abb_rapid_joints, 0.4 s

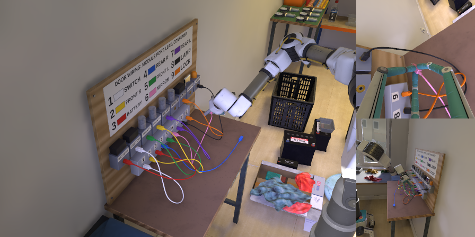R joints 82 54 -121 107 34 -87 -45, 597 -455 116, 34 -64 -69, -32 61 -72, 6, tips 0 -5 197, 10 4 200, -11 5 199. Torso joints 434. Base. Camera 268 869 1025, 29 -76 -58, -93 -36 0
MoveAbsJ [81.9,53.6,-120.6,106.8,33.7,-86.7,-44.6], vmax, fine, tool0;
g_MoveTo 5.7;
Set_thumb [0.0,-4.9,197.1];
Set_index [9.8,4.1,199.6];
Set_middle [-11.2,4.6,199.2];
Set_torso [434.0];
Set_base [0.0,0.0,0.0];

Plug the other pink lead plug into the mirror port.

MoveAbsJ [86.2,64.9,-123.1,117.9,20.2,-77.4,-59.1], vmax, fine, tool0;
g_MoveTo 17.7;
Set_thumb [0.0,9.5,191.4];
Set_index [-17.0,-9.7,187.4];
Set_middle [14.2,-8.3,187.8];
